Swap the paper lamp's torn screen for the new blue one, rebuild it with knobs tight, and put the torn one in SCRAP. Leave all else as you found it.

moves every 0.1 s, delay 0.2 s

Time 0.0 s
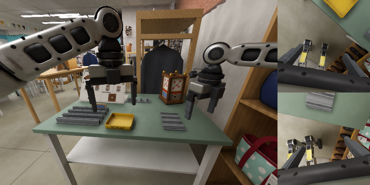C521 R563557325500600500594500534110e615507275 L486542315500600500594500534110e433518278 E480521

hold
R500499500 L500499500
R500495500e500495500 L500495500e500495500
R500489500e500489500 L500489500e500489500
R500484500e500484500 L500484500e500484500
R500481500e500481500 L500481500e500481500
R500476500e499478500 L500477500e501478500
R500474500e499477499 L500474500e502476499
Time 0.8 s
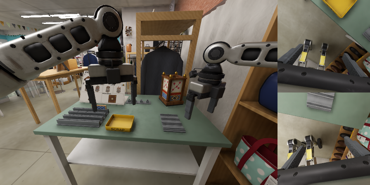C521 R563556325500600500594500534110e615506275 L486541315500600500594500534110e433517277 E480521

R500477500e499478499 L500476500e501478500
R500479500e500479500 L500479500e500480500
R500480500e500480500 L500480500e500480500
R500481500e500481500 L500481500e500480500
R500482500e500481500 L500482500e500481500
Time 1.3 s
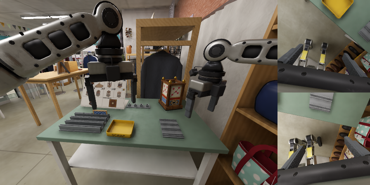C521 R563555325500600500594500534110e614505274 L486540315500600500594500534110e433516277 E480521

R500482500e500481500 L500482500e499481500
R500480500e500480500 L500480500e500480500
R500480500e500480500 L500480500e500480500
R500481500e500481500 L500481500e500481500
R500482500e500482500 L500482500e500482500
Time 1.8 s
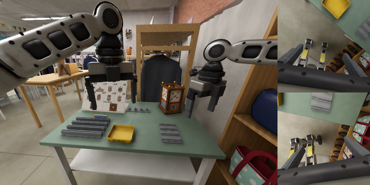C521 R563555325500600500594500534110e614505274 L486540315500600500594500534110e433516277 E480521

R500481500e500482500 L500482500e500482500
R500482500e500482500 L500482500e500482500
R500483500e501482500 L500482500e500482500
R500482500e501481500 L500481500e500481500
R500481500e500480500 L500481500e500480500
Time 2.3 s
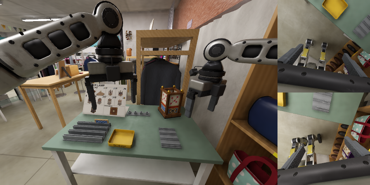C521 R563555325500600500594500534110e614505274 L486540315500600500594500534110e433516277 E480521

R500481500e500481500 L500481500e500481500
R500481500e500481500 L500481500e500481500
R500480500e500481500 L500481500e500481500
R500481500e500481500 L500482500e500481500
R500482500e500481500 L500482500e500482500
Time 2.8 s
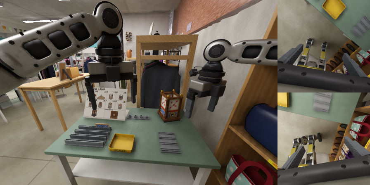C521 R563555325500600500594500534110e614505274 L486540315500600500594500534110e433516277 E480521

R500485500e501483501 L500484500e499483501
R500489500e502486501 L500489500e498487501
R500495500e501492501 L500495500e498493501
hold
hold
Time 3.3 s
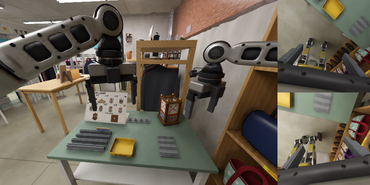C521 R563557325500600500594500534110e615507275 L486542315500600500594500534110e433518278 E480521

R500499500
hold
hold
E499510
E497535
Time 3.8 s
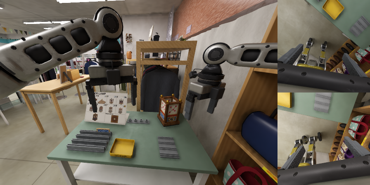C521 R563557325500600500594500534110e615507275 L486542315500600500594500534110e433519278 E480521

E494565
E492587
E492588
E494567
hold
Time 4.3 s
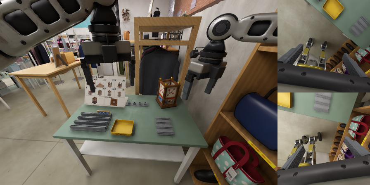C537 R561550327500600500593500536110e614501278 L483535315500600500593500536110e431512277 E479537

hold
hold
hold
hold
hold
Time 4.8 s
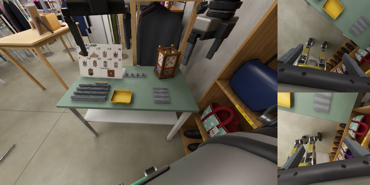C547 R559546329500600500593500537110e613497281 L482531316500600500593500537110e431508277 E478547

L497501499500499500500
L484505491500496500500e479495490
L468510482500493500500e459488478
L455513474500489500500e448483466
L450515469500487500500e447480456
L449516467499487500500e450488453
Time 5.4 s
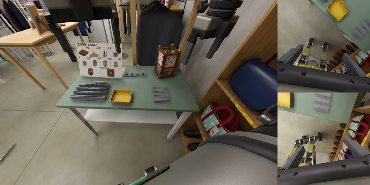C547 R559546329500600500593500537110e613497281 L470535310500600501588500547110e416504268 E478547

L449516467499487499500e454502455
L449517466499487500500
L450517465500487500500
L452516463500487500500
L453516461499487501500
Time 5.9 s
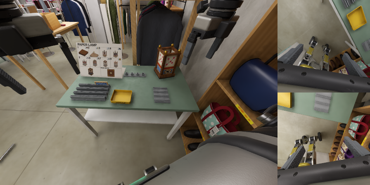C547 R559546329500600500593500537110e613497281 L440545289501600501573499569110e391505243 E478547

L455517460499487501500
L456517458499487501500
L457517456500487500500
L458516455500487500500
L460516454499487501500
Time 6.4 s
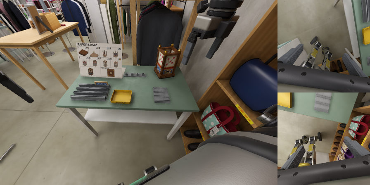C547 R559546329500600500593500537110e613497281 L419553269501600501556499583110e378518212 E478547

L461516453499487501500
L462516453499487501500
L464516454499487500500
L471513462500490500500
L478509472500493501500
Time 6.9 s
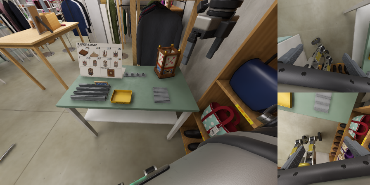C547 R559546329500600500593500537110e613497281 L398562245501600500534499594110e384533179 E478547

L488504486499496501500
L495501496
hold
hold
hold
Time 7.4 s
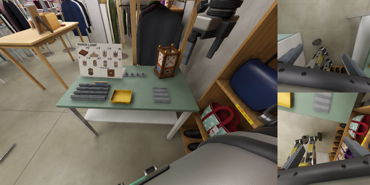C547 R559546329500600500593500537110e613497281 L393565237500600500528500596110e388537170 E478547

hold
R501500501500501501500
R502501503501503503500
R504503505501504504500e506507497
R504504506501505505500e507508496
R504504507502507507500e509512495
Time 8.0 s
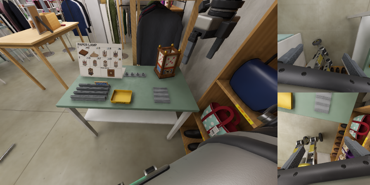C547 R560547330497600501594503534110e614499280 L392565237500600500528500596110e388537170 E478547

R504505508502508508500e510516495
R504507509501508510500e510519496
R503509511501508511500e511523497
R501510512502509511500e510524498
R498511513501509512500e509526499
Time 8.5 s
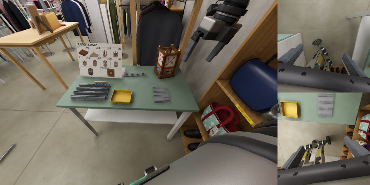C547 R562550335481598505596518521110e620508278 L392565237500600500528500596110e388537170 E478547

R494513514501509514500
R490514515500508514500
R484514516500507515500e502531508
R478514517499507515500e499535513 L500500500
R470513517497506516500e495537517
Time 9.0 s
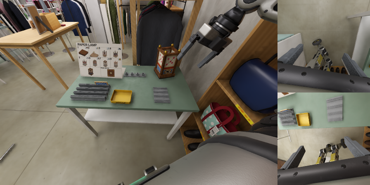C547 R558557343458590511591542506110e623524280 L392565237500600500528500596110e388537170 E478547

R463512515494505516500e490535522
R455509512491504517500e484531526
R446505509488502517500e478529530
R439501504484501516500e471525535
R434496499481499514500e464519538
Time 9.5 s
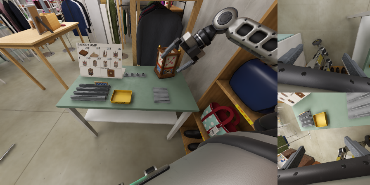C547 R537562350433574504574567491110e615542293 L393565237500600500528500596110e388537170 E478547

R431491493478497510500e459511539
R430488487477495507500e455503538
R431485483478494503500e450498536
R434484479480494498500e448492532
R437487477482494494500e446486528
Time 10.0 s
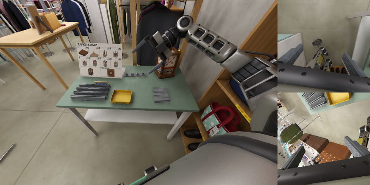C547 R500558346423558473564570467110e592547313 L393565237500600500528500596110e388537170 E478547

R442492477485495489500e446479523
R448498480488498485500e447479517
R453505483492501481500e446478512
R459512487495503478500e448477507
R465516491499505477500e450478502
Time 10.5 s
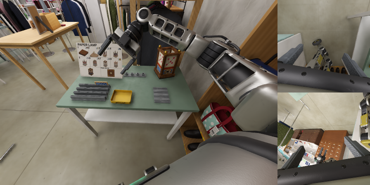C547 R469555335439564453579543456110e563537325 L393565237500600500528500596110e388537170 E478547

R470518495502507477500e452479498
R475518498504509477500
R480517501506511478500
R483514503508511479500
R486510504510511481500
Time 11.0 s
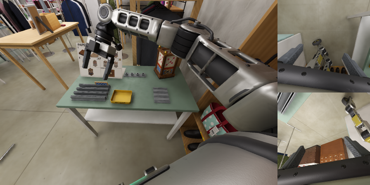C547 R454564332466586461583508444110e538527323 L393565237500600500528500596110e388537170 E478547

R488507504511511483500
R490504505511510486500
R492501505511510488500
R493498505511509490500
R494497505510508492500e481489487
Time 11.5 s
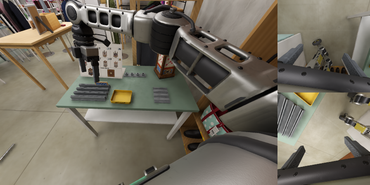C547 R448568335488598483571496429110e521520316 L393565237500600500528500596110e388537170 E478547

R496497504508507493500e484489487
R497497503507506495500e488493491
R498497502506504496500
R498497502504503498500
hold
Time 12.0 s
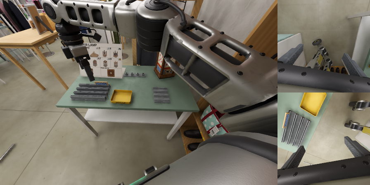C547 R446566336499600498561499421110e513515311 L393565237500600500528500596110e388537170 E478547

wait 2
B500500499
B500500492
B500500480
R501500501 B500500467
B500500456
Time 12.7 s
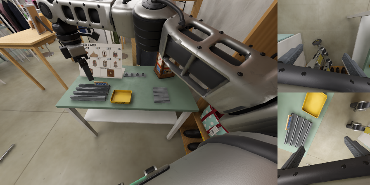C547 R445565337500600500560500420110e514515310 L393565237500600500528500596110e388537172 E478547

R501500501 L501500501 B500500445
B500500437
L500500501 B500500430
R501500500 B500500426
B500500423
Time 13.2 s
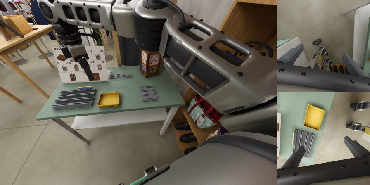C547 R446565337499600500560500420110e515515310 L393565237500600500528500596110e387537174 E478547

B500500422
R500500500 B500500424
B500500428
B500500434
B500500442
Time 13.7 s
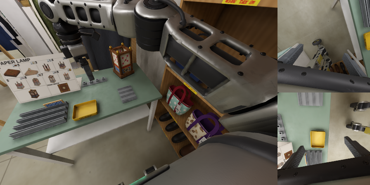C547 R446565337499600500560500420110e515515310 L393565237500600500528500596110e387537174 E478547

B500500452
R499500499 B500500462
L500500499 B500500474
R499500499500500499500 B500500487
R499500499 L500500499 B504500496
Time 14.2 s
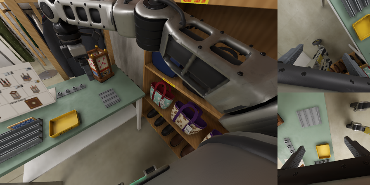C547 R446565337499600500560500420110e513515310 L393565237500600500528500596110e388537171 E478547

B514500500
B527500501
B540500500
B551500500
B559500500
